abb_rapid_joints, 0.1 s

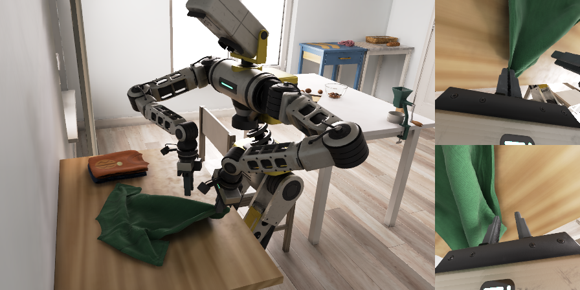R joints 73 11 -103 114 -113 78 143, 268 38 54, 0 9 -100, -60 -80 -7, 31. L joints 94 84 -127 139 -102 50 46, 248 216 82, 0 -37 -93, -13 -92 37, 3. Torso joints 372. Base. Camera 713 1041 710, -44 -80 -41, -88 47 3
T_ROB_R: MoveAbsJ [73.0,10.9,-102.7,114.2,-113.3,78.0,143.4], vmax, fine, tool0;
T_ROB_R: g_MoveTo 31.3;
T_ROB_L: MoveAbsJ [93.9,83.5,-126.6,139.3,-102.2,50.4,46.4], vmax, fine, tool0;
T_ROB_L: g_MoveTo 2.7;
Set_torso [371.6];
Set_base [0.0,0.0,0.0];

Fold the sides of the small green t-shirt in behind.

T_ROB_R: MoveAbsJ [71.3,8.7,-103.4,111.4,-114.1,78.9,147.3], vmax, fine, tool0;
T_ROB_L: MoveAbsJ [93.9,83.6,-126.6,139.3,-102.1,50.3,46.3], vmax, fine, tool0;
T_ROB_L: g_MoveTo 0.9;
